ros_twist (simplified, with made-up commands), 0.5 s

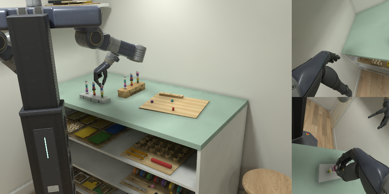R 476 -250 123, 0 0 -100, -20 98 0, 3, tips 12 38 124, 24 60 126, 6 52 124, -10 42 56, -22 42 51. L 495 181 246, 0 0 -100, -100 0 0, 96, tips 15 12 123, 21 -106 124, 4 -106 125, -13 -107 122, -28 -104 102. Base. Camera -1255 -245 683, 92 -15 -36, -17 -98 -2

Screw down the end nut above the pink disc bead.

right_twist: {linear: {x: 0.001, y: 0.001, z: -0.001}, angular: {x: 0.00, y: 0.00, z: -0.01}}
right_gripper: {position: 0.000}
right_thumb: {thumb_x: 0.001, thumb_y: -0.008, thumb_z: 0.003}
right_index: {index_x: 0.000, index_y: 0.002, index_z: 0.001}
right_middle: {middle_x: 0.000, middle_y: -0.001, middle_z: 0.000}
right_ring: {ring_x: 0.000, ring_y: 0.000, ring_z: 0.000}
right_little: {little_x: 0.000, little_y: 0.000, little_z: 0.000}
left_twist: {linear: {x: 0.001, y: 0.001, z: 0.000}, angular: {x: 0.00, y: 0.00, z: 0.00}}
left_gripper: {position: 0.096}
left_thumb: {thumb_x: 0.000, thumb_y: 0.000, thumb_z: 0.000}
left_index: {index_x: 0.000, index_y: 0.000, index_z: 0.000}
left_middle: {middle_x: 0.000, middle_y: 0.000, middle_z: 0.000}
left_ring: {ring_x: 0.000, ring_y: 0.000, ring_z: 0.000}
left_little: {little_x: 0.000, little_y: 0.000, little_z: 0.000}
cmd_vel: {linear: {x: 0.000, y: 0.000}, angular: {z: 0.000}}
